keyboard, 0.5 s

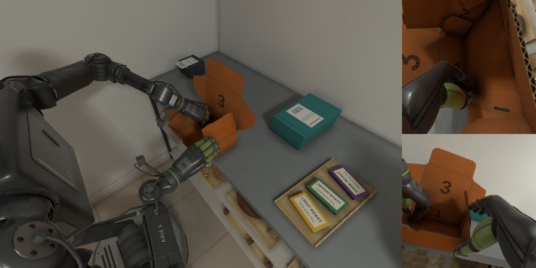R -35 525 380, 39 62 68, 65 -71 27, 93, tips 15 -7 124, 21 99 126, 4 102 126, -13 102 121, -28 101 104. L -42 589 587, 19 88 44, -91 -1 41, 0, tips 16 -40 124, 21 -52 124, 5 -52 125, -12 -51 121, -27 -50 109. Base. Camera 1428, -5 75 65, 100 7 0

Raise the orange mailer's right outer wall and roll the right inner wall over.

R> d2 r6 w5 k5 q9 j10 x1 index 0 1 0
